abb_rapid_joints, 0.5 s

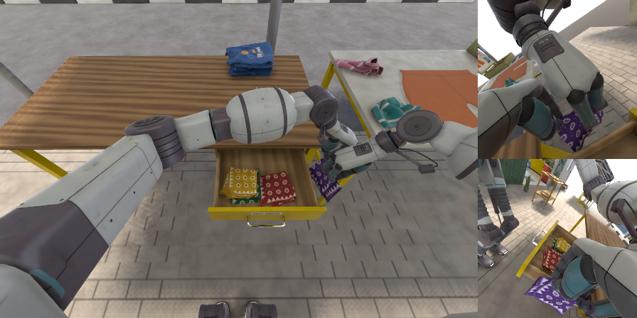R joints 56 77 -50 115 107 -59 -69, 508 -337 841, 2 1 -100, 0 100 1, 0, tips 22 51 151, 30 70 154, 6 69 153. L joints 87 3 -81 85 72 -59 -14, 589 -337 840, -3 0 -100, 0 100 0, 0, tips 23 -51 151, 29 -70 154, 6 -66 153. Torso joints 462. Base. Head 0 56. Camera 197 -1 1408, 56 0 -83, 0 -100 0
T_ROB_R: MoveAbsJ [56.2,77.3,-50.3,114.8,106.7,-59.0,-68.6], vmax, fine, tool0;
T_ROB_R: g_MoveTo 0.0;
T_ROB_R: Set_thumb [22.4,50.9,151.0];
T_ROB_R: Set_index [29.7,70.4,154.0];
T_ROB_R: Set_middle [6.3,69.5,152.8];
T_ROB_L: MoveAbsJ [87.1,3.3,-80.5,84.5,71.7,-58.6,-14.4], vmax, fine, tool0;
T_ROB_L: g_MoveTo 0.0;
T_ROB_L: Set_thumb [23.1,-51.5,150.8];
T_ROB_L: Set_index [29.0,-70.5,153.9];
T_ROB_L: Set_middle [5.8,-66.0,152.9];
Set_torso [461.9];
Set_base [0.0,0.0,0.0];
Set_head [0.0,55.9];

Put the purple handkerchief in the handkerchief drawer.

T_ROB_R: MoveAbsJ [56.1,71.6,-53.0,116.5,96.4,-57.6,-60.8], vmax, fine, tool0;
T_ROB_R: Set_thumb [24.4,69.5,143.5];
T_ROB_R: Set_index [29.3,54.3,147.6];
T_ROB_R: Set_middle [6.6,64.5,150.6];
T_ROB_L: MoveAbsJ [83.3,9.4,-80.5,88.1,71.3,-55.2,-17.9], vmax, fine, tool0;
T_ROB_L: Set_thumb [24.1,-70.4,142.8];
T_ROB_L: Set_index [28.8,-54.3,147.7];
T_ROB_L: Set_middle [6.2,-61.9,150.9];
Set_torso [463.1];
Set_base [-0.1,-0.1,0.0];
